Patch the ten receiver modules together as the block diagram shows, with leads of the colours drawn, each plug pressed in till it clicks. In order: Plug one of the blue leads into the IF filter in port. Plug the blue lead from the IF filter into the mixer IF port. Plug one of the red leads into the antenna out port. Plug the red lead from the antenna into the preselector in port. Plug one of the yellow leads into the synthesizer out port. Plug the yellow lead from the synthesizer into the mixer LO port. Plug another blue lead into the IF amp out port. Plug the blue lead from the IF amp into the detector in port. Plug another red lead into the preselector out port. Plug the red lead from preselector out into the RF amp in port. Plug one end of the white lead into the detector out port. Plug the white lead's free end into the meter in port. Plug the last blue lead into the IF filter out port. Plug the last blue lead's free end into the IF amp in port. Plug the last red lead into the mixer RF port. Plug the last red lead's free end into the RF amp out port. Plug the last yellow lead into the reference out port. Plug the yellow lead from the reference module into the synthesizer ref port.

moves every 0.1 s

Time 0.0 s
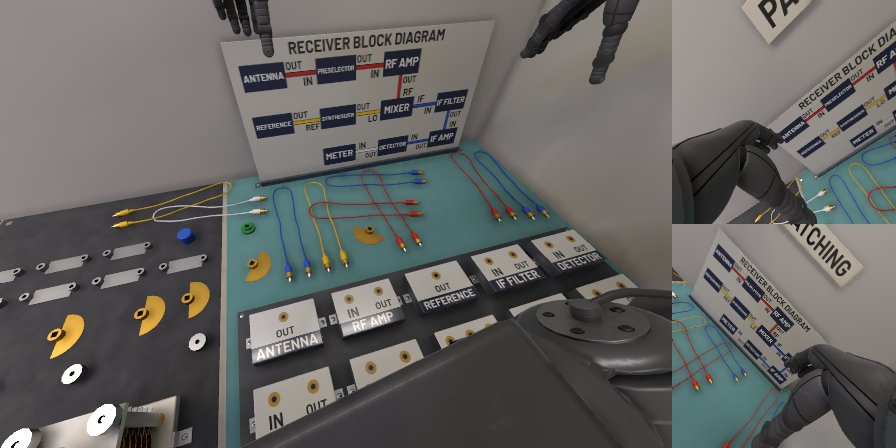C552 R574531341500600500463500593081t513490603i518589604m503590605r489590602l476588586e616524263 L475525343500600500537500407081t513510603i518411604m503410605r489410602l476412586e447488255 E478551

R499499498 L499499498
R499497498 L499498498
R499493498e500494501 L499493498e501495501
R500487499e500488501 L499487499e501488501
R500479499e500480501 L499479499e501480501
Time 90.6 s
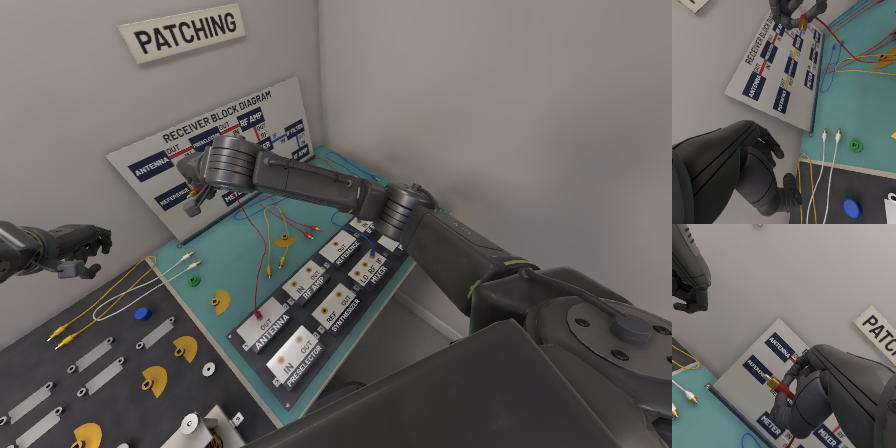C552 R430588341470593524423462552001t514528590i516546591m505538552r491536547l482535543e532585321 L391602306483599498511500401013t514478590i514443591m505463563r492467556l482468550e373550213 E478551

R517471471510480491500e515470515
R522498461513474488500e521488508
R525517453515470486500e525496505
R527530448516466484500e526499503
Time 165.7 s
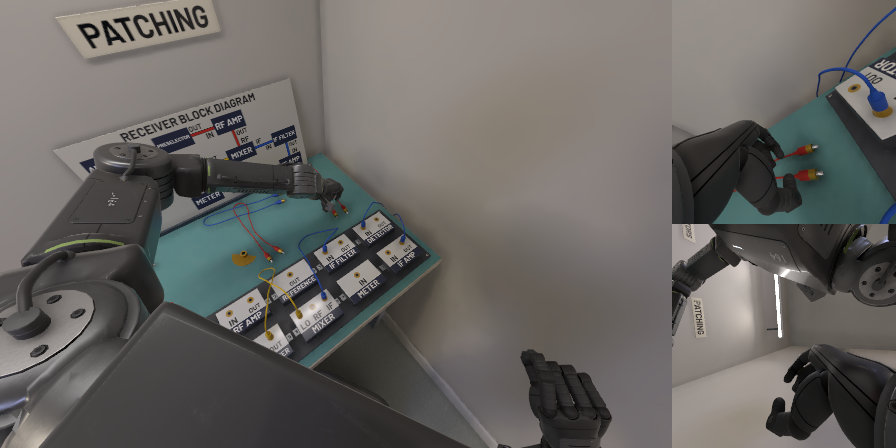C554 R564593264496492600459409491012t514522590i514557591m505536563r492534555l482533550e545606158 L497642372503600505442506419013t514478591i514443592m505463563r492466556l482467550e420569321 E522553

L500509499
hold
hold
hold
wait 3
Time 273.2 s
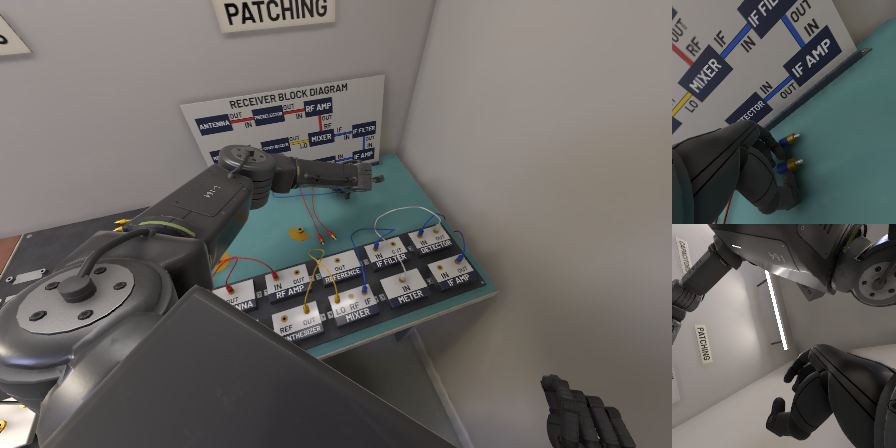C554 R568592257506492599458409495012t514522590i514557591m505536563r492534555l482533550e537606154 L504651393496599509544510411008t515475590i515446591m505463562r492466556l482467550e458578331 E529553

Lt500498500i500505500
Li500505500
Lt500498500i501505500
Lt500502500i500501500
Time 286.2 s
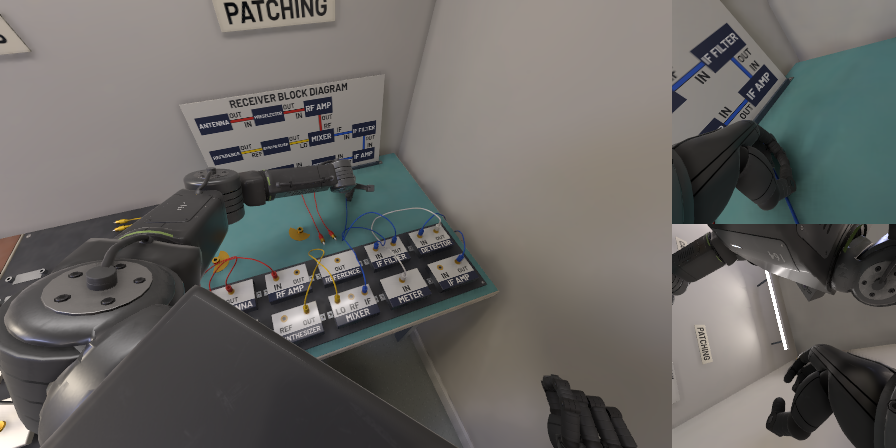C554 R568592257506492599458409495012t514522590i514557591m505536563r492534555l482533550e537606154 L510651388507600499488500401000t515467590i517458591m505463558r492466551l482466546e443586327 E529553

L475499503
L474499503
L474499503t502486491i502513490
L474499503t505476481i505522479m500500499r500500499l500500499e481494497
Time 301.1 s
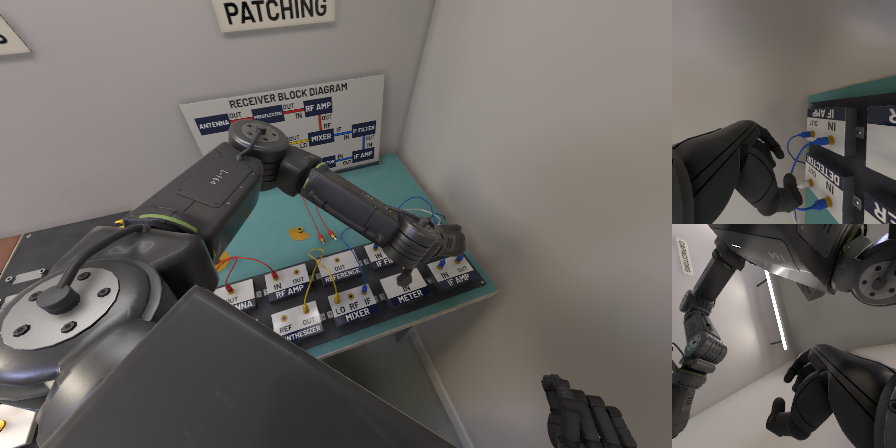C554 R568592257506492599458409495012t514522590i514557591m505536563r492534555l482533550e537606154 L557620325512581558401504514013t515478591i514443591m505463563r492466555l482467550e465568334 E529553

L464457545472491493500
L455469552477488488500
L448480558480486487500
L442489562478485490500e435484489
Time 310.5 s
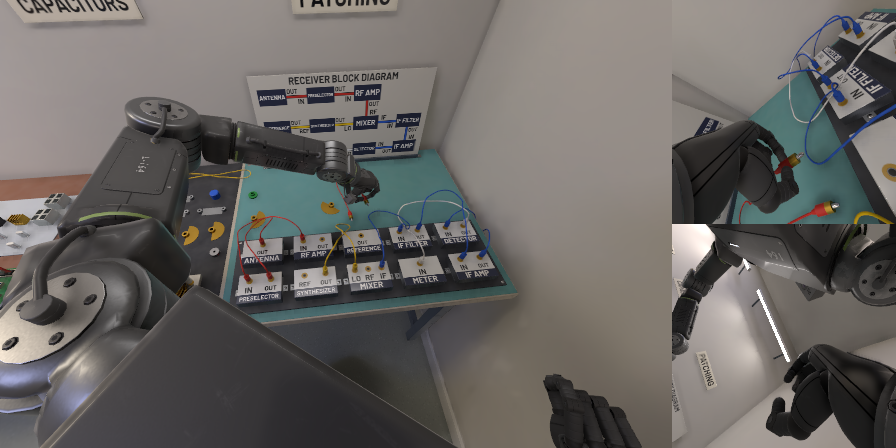C554 R568591257506492599458409495012t514522590i514557591m505536563r492534555l482533550e537605153 L519629365500599515408506461001t516470590i517451591m505463552r491464547l482465543e432558332 E529553

Re499500500 L505465470523541496500e480477493
L504471467519542500500e491468496
L504476465514542505500e500467499
L504479464509542508500e500477499
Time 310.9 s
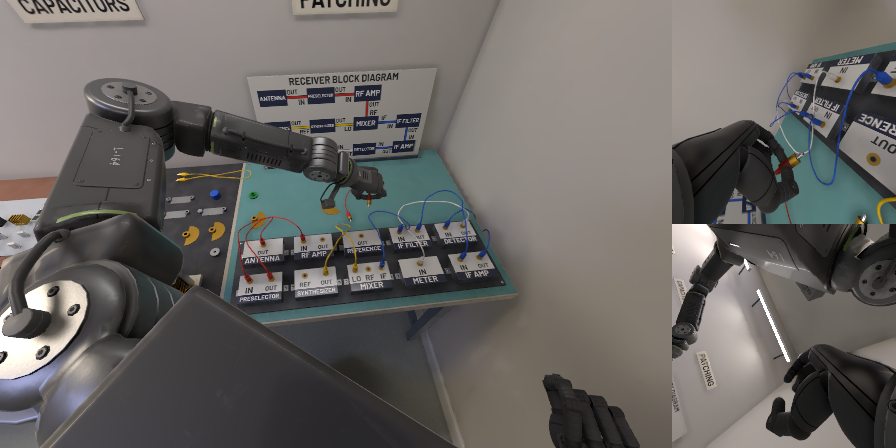C554 R568592257506492599458409495012t514522590i514557591m505536563r492534555l482533550e537606154 L521619356514593535401511509001t515470590i516452591m505463552r491464547l482465543e427550330 E529553

L504482463505542509500e501492500
L504482461503543507500e500502500
L504485459503544503500
L503490458504543499500
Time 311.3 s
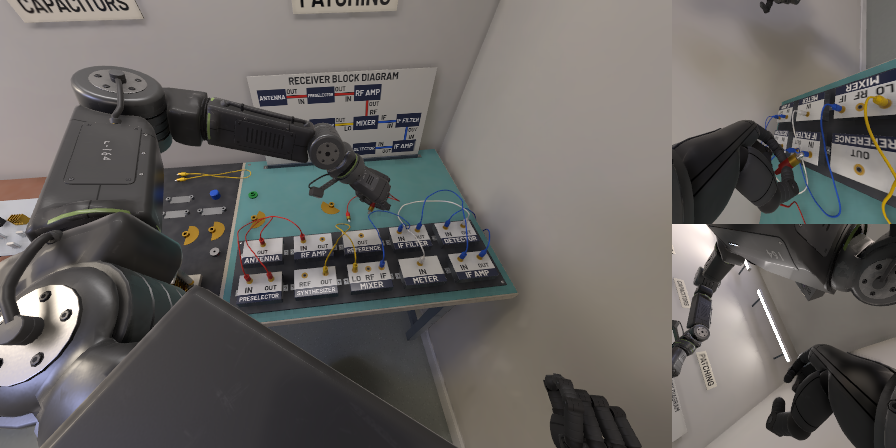C554 R568591257506492599458409495012t514522590i514557591m505536563r492534555l482533550e537606154 L523612344522592532416501554001t515470590i516452591m505463552r491464547l482465543e427547330 E529553

L503497456508542493500
L503504455511540487500
L503512455512537481500e489527495
L502519458512534478500e488533493
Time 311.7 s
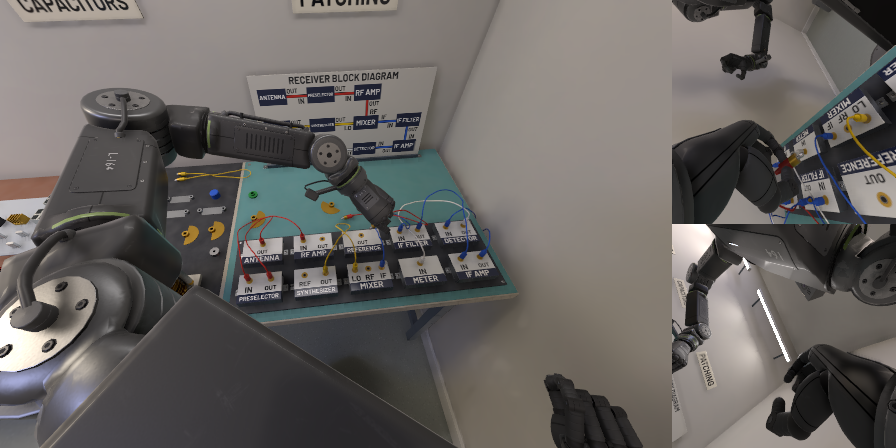C554 R568591257506492599458409495012t514522590i514557591m505536563r492534555l482533550e537605153 L525612330546585527449500586001t515470590i516452591m505463552r491464547l482465543e425555329 E529553

L500528465511528476500e489537491
L500535472509522475500e488543488
L498539482507514477500e490541487
L498538490505508481500e493538487
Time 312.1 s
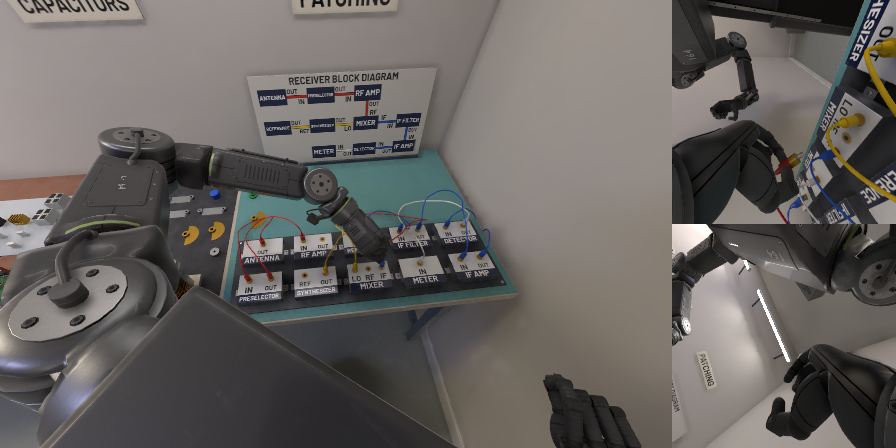C554 R568591257506492599458409495012t514522590i514557591m505536563r492534555l482533550e537606154 L526622320573566519475501597001t515470590i516452591m505463552r491464547l482465543e421568326 E529553

L498530495504504488500e496528490
L499520497
L500510498501501498500
L500505499
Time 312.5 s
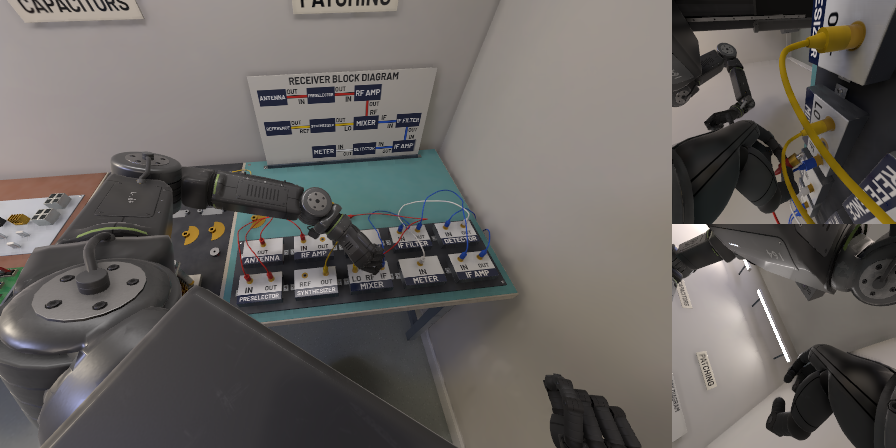C554 R568591257506492599458409495012t514522590i514557591m505536563r492534555l482533550e537606154 L526630319580557518478500598001t515470590i516452591m505463552r491464547l482465543e420575323 E529553

hold
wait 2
L500499499
hold
hold
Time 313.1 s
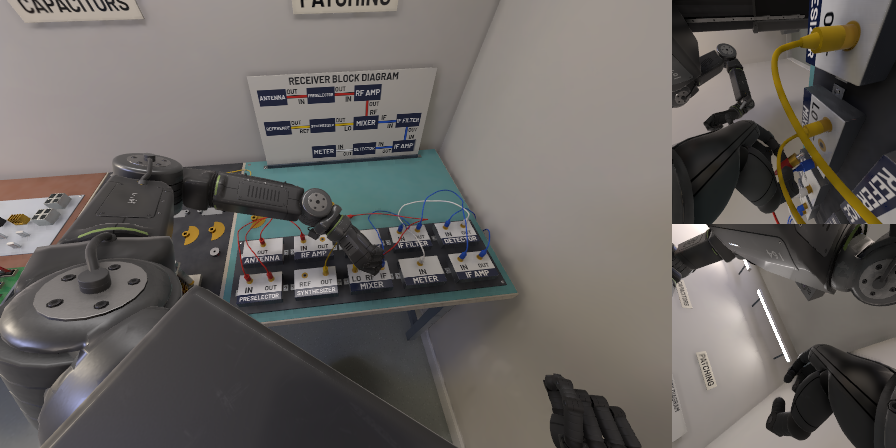C554 R568591257506492599458409495012t514522590i514557591m505536563r492534555l482533550e537606154 L526631319580557517478500598001t515470590i516452591m505463552r491464547l482465543e420575323 E529553

L503506498
L505512497501500500500
L504515497e505512498
L501514498t501486493i502514492e502513496
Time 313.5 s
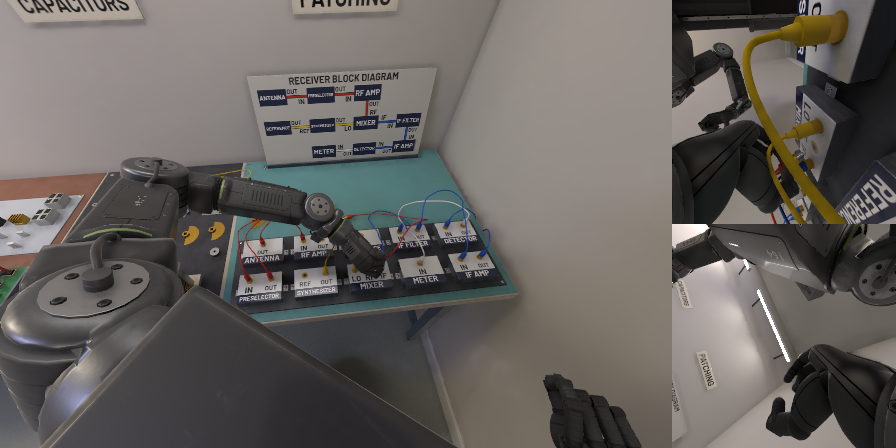C554 R568591257506492599458409495012t514522590i514557591m505536563r492534555l482533550e537606154 L527634318580557518478500598001t515470590i516452591m505463552r491464547l482465543e422578323 E529553

L499510498e499511495
L498508499e498510495
L498505499
L498504500
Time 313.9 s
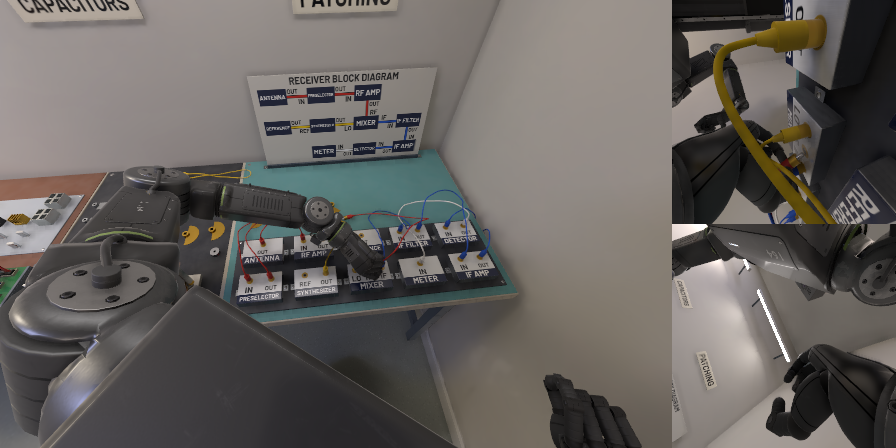C554 R568591257506492599458409495012t514522590i514557591m505536563r492534555l482533550e537606154 L527637318580557518478500598000t515470590i516452592m505463552r491464547l482465543e422581322 E529553

L498504500
L498503501
L497502501
L495500500
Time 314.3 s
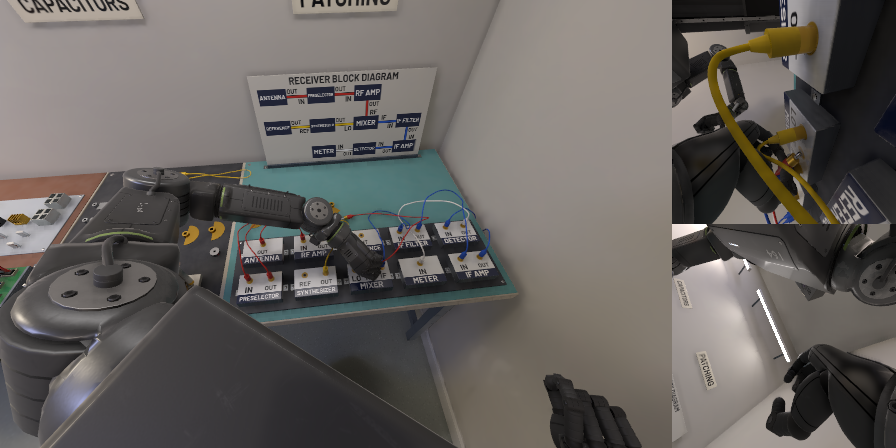C554 R568591257506492599458409495012t514522590i514557591m505536563r492534555l482533550e537606154 L526638319580557518478500598000t514470590i516451592m505463552r491464547l482465543e421581321 E529553

L493499499
L492499499
L491500499
L491501499
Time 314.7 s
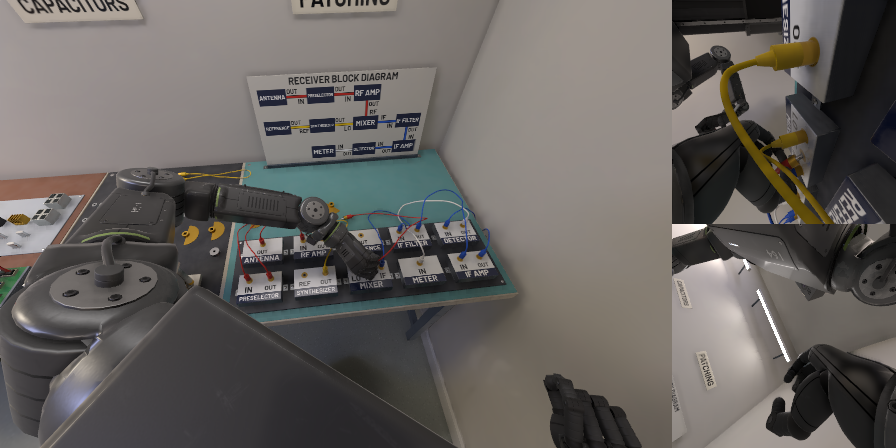C553 R568591257506492599458409495012t514522590i514557591m505536563r492534555l482533550e537606154 L524637319580557518478499598000t514470590i516451592m505463552r491464547l482465543e419581321 E529553

L491502500
L492502500
hold
hold
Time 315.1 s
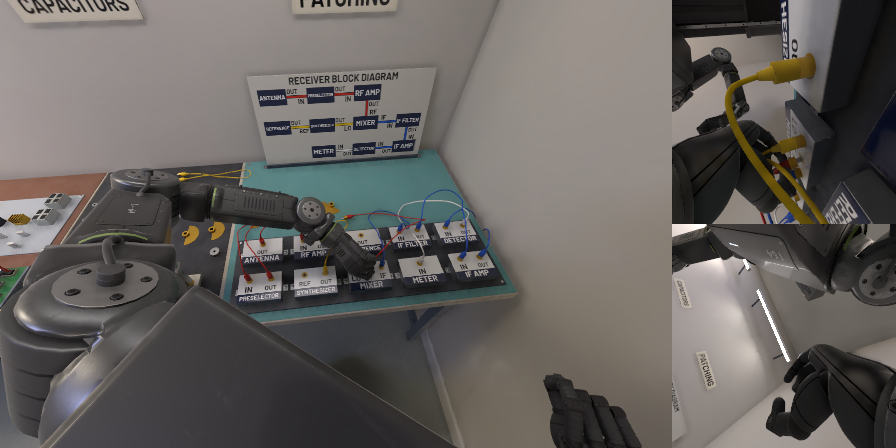C553 R568591257506492599458409495012t514522590i514557591m505536563r492534555l482533550e537606154 L522637319580557518478500598000t513470590i516451592m505463552r491464547l482465543e418580320 E529553

Lt503486492i503515490
hold
hold
L497502500498500499500t505478485i505522483m500500501
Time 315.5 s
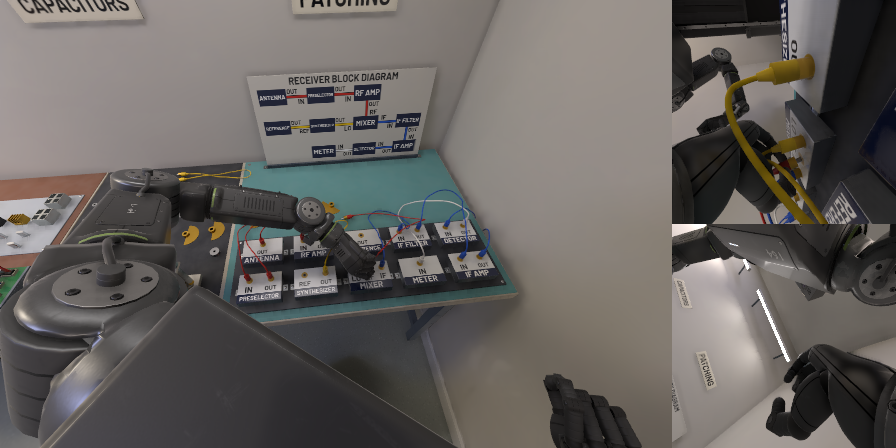C553 R568591257506492599458409495012t514522590i514557591m505536563r492534555l482533550e537606154 L522637319580557518478500598000t513470590i515451592m505463552r491464547l482465543e417580320 E529553

L497504501496500499500t507471475i508528472
L496506502494500499500t507470474i508528471
L496508502494500499500e500511494
L497508501i509530470e500512494
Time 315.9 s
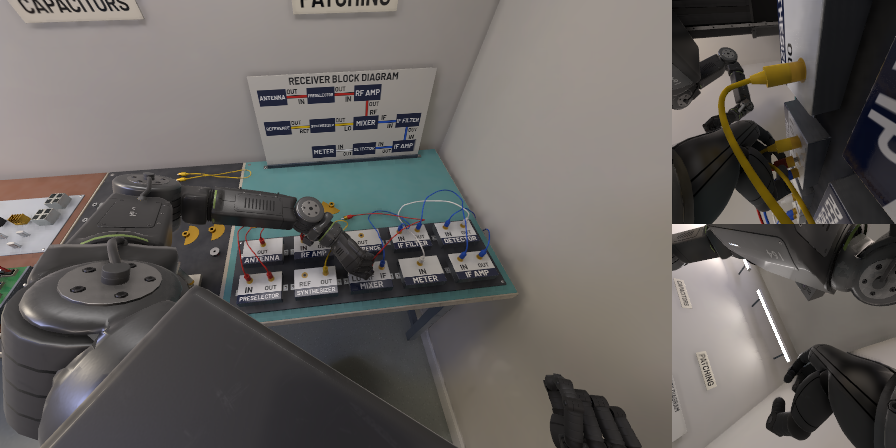C553 R568591257506492599458409495012t514522590i514557591m505536563r492534555l482533550e537606154 L521638319581557515478505598000t511466589i515448593m505463553r491464547l482465543e418582319 E529553

L498508500i509532469m500500499e500511494
L498508500e500510495
L499508501t510476478e501509495
L499508501e501508496
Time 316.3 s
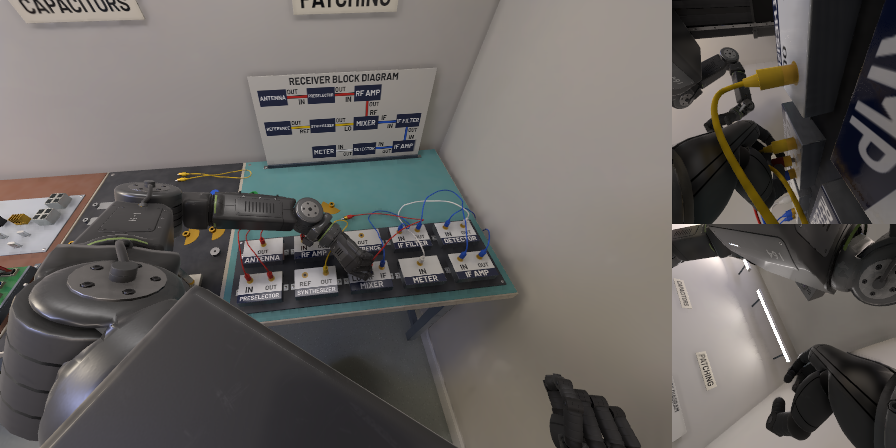C553 R568591257506492599458409495012t514522590i514557591m505536563r492534555l482533550e537606154 L521639320581557514478507597000t508463587i514445592m505462552r491464547l482465543e418585318 E529553

Le501508496
hold
hold
hold
hold
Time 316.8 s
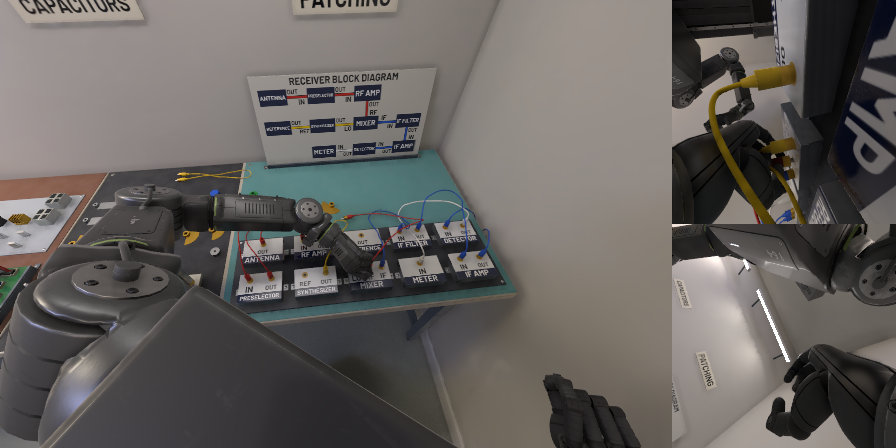C553 R568591257506492599458409495012t514522590i514557591m505536563r492534555l482533550e537606154 L521640320581557514478507597000t508463587i514445592m505462552r491464547l482465543e417587317 E529553

L499505502
L499505504499500500500
L499505506498500501500
L498505507
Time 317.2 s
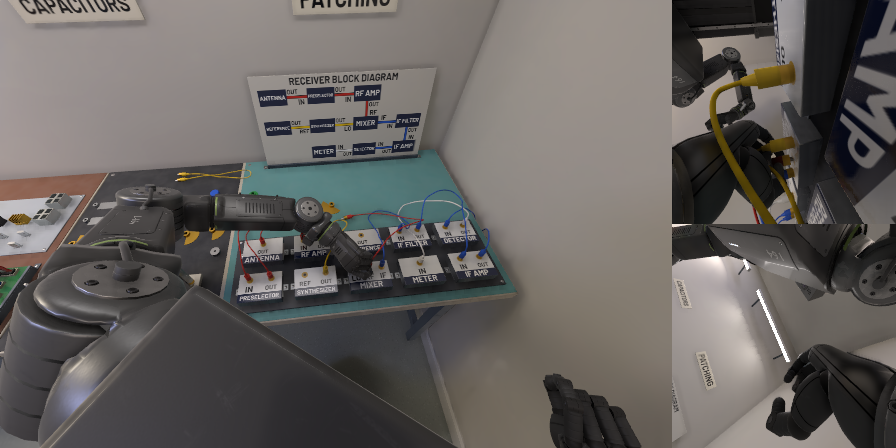C553 R568591257506492599458409495012t514522590i514557591m505536563r492534555l482533550e537606154 L521640321581557513478509597000t508461586i514444592m505462552r491464547l482465543e418587317 E529553

L499506506t511479481
L499507504500500500500
L500508502500500500500e501508496
L500508500e501509495
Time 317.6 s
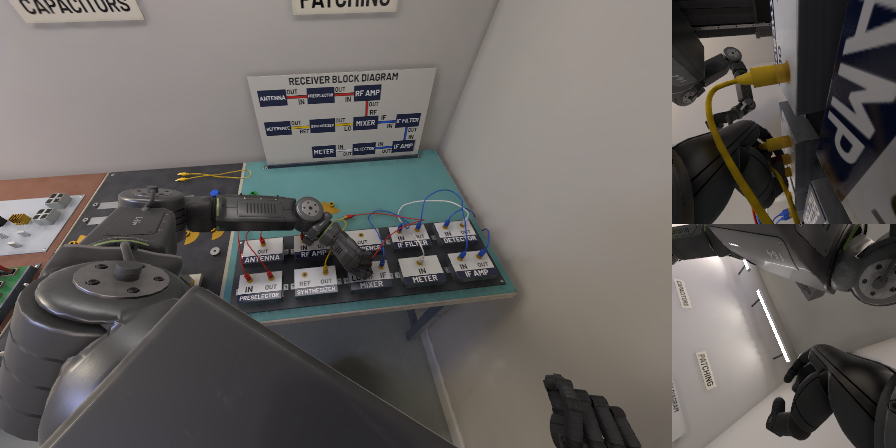C553 R568591257506492599458409495012t514522590i514557591m505536563r492534555l482533550e537606154 L521640321581557512479510597000t510461586i514443592m505462552r491464547l482465543e418588317 E529553

Le501508495
hold
L501505500
hold
hold
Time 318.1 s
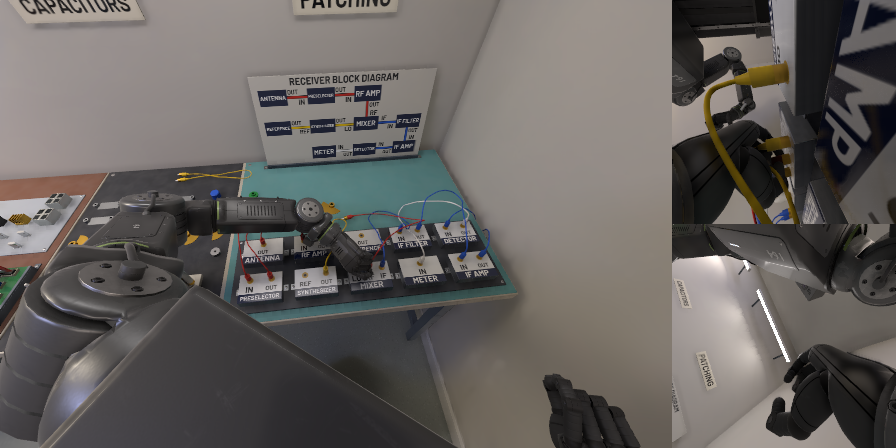C553 R568591257506492599458409495012t514522590i514557591m505536563r492534555l482533550e538606154 L521641321581557512479510597000t510461586i514443592m505462552r491464547l482465543e418589315 E529553

L501506499
L501507499
L501508498
hold
L501508498
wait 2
L500502500
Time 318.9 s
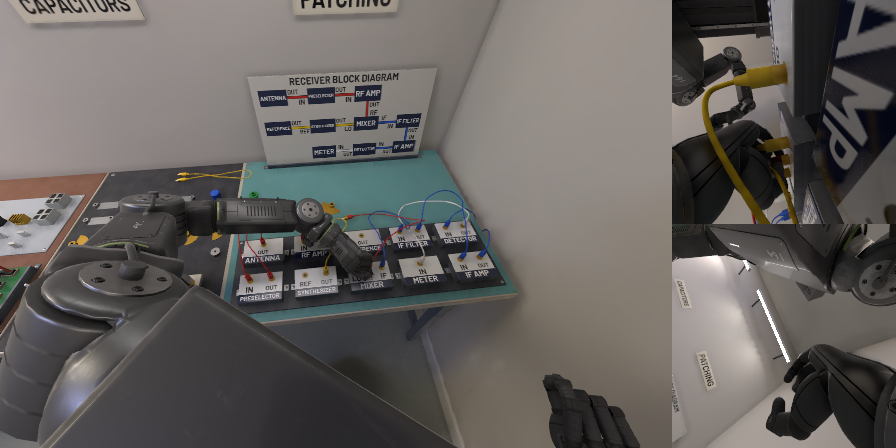C553 R568591257506492599458410495012t514522590i514557591m505536563r492534555l482533550e538606154 L521641321581557512478510597000t509461586i514443592m505462552r492464547l482465543e418590315 E529553

L500497502500500500500t511480483i509535473
L500496502t509486490i507531480m500500502r500501501l500500501
Lt506502500i503516494m500502506r500501503l500501503
Lt503515503i500502499m500502507r500503506l500501504
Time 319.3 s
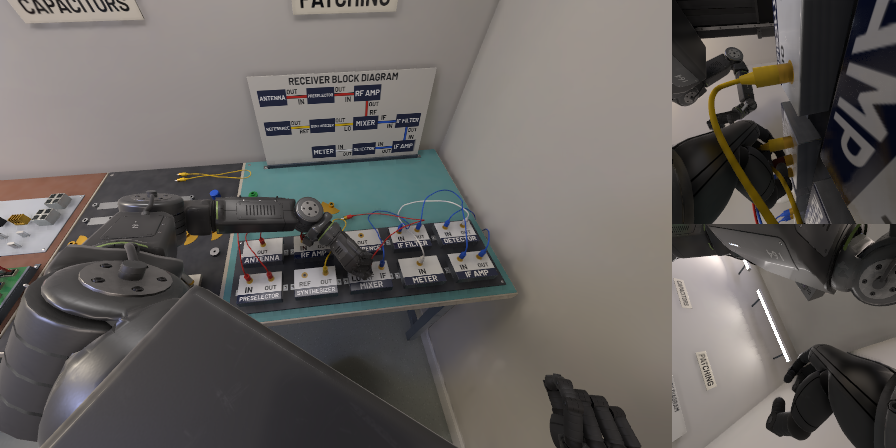C553 R568591257506492599458409495012t514522590i514557591m505536563r492534555l482533550e537606154 L521640320581557512479510597000t513465588i515446592m505464556r492465549l482466545e418589315 E529553

Lt503515503i500498499m500501507r500502506
Lt501514503i499497499m500499505
Lt500505501l500500501
Lr500500501l500500501
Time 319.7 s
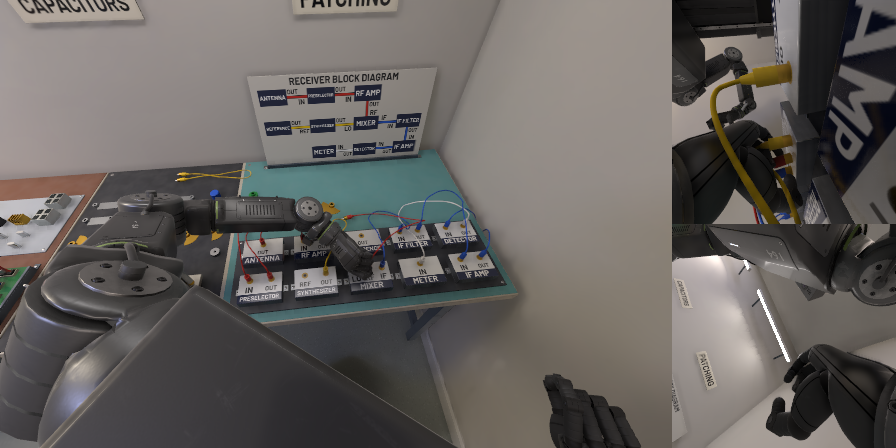C554 R568591257506492599458409495012t514522590i514557591m505536563r492534555l482533550e537606154 L521640321581557512479510597014t514479591i514441592m506464562r492467554l482466548e418589315 E529553

Lr500500501l500500501
L500499500i500502499l501501502
L498498500l501501502
L496496499i500503499
L493492499
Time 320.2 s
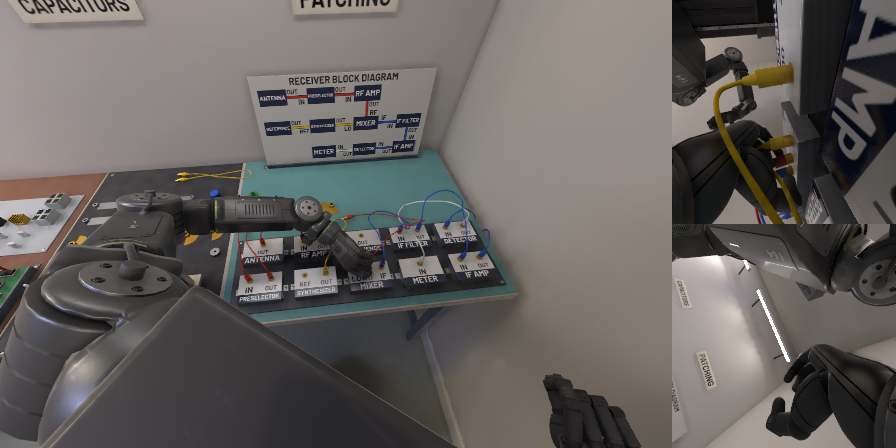C554 R568591257506492599458409495012t514522590i514557591m505536563r492534555l482533550e537606154 L520640321581557512478510597014t514478590i514441592m505463563r492467555l482467550e417589315 E529553

L489484499500500502500i500504499
L486475501500500505500
L486463506500498512500
L489454510499497519500i500500501e494462514
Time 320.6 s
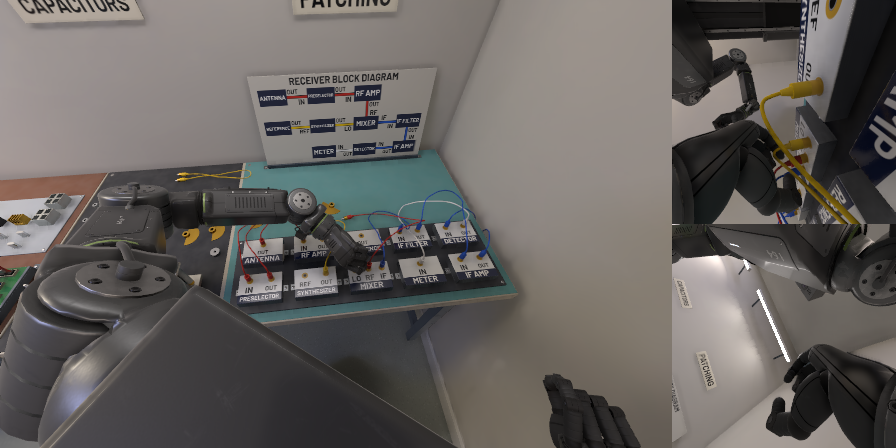C554 R568591257506492599458409495012t514522590i514557591m505536563r492534555l482533550e537606154 L517634321579560513478509597012t514478590i514444591m505463563r492467555l482467550e413583315 E529553

L495449519498495527500i500499501
L499450529498493533500
L501459542499489535500
L501471553502485532500
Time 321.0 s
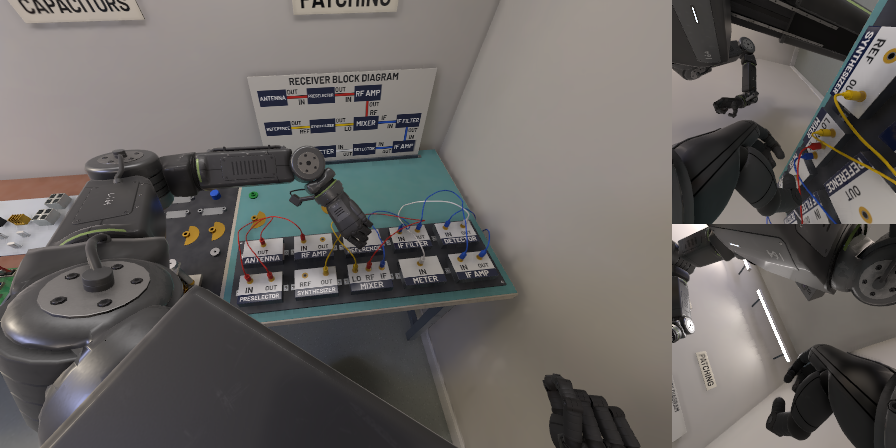C554 R568591257507492599458409495012t514522590i514557591m505536563r492534555l482533550e537606154 L514618330553583516469501595013t514478590i515444592m505463563r492467555l482467550e417571323 E529553

L499489562505482527500
L497505566506480522500
L497524563500479520500e535498515
L497538556491478520500e544504515
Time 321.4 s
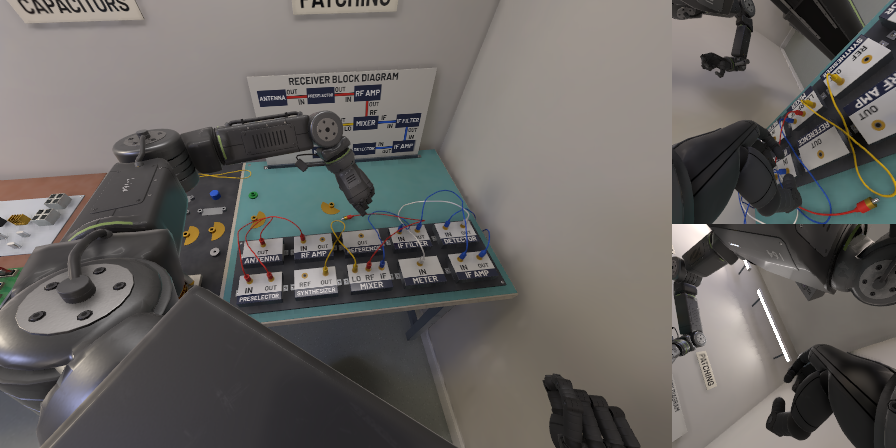C554 R568591257507492599458409495012t514522590i514557591m505536563r492534555l482533550e537606154 L513617351523594527451487586013t514478590i515444592m505463563r492467555l482467550e428568329 E529553

L499551544482480520500e556507515
L500556532478483518500e562509512
L500552520483488513500e552512506
L500543511491492507500e535514501
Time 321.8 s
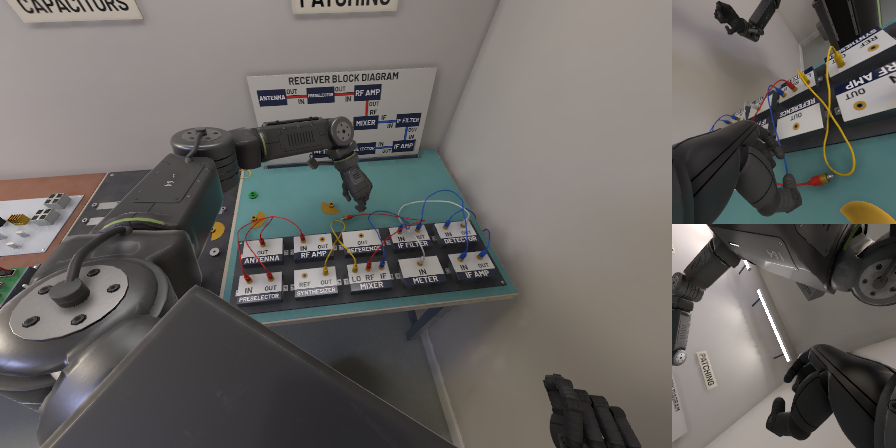C554 R568591257507492599458409496012t514522590i514557591m505536563r492534555l482533550e537605153 L512634363499600508437493577013t514478590i515444592m505463563r492467555l482467550e446570333 E529553

L499531504
L499521500500498501500
L499512499
hold
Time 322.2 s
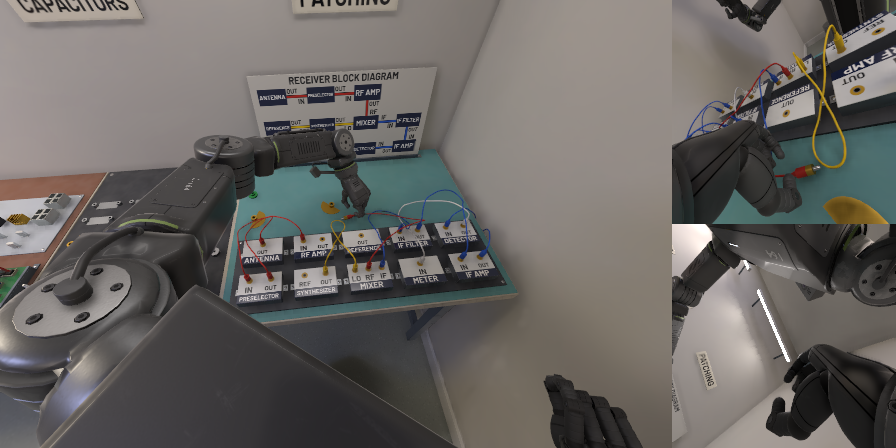C554 R568591257507492599458409495012t514522590i514557591m505536563r492534555l482533550e537605153 L511642365496600505435493575013t514478590i515444592m505463563r492467555l482467550e451574332 E529553

hold
hold
hold
hold
L499504499500502500500i500499500
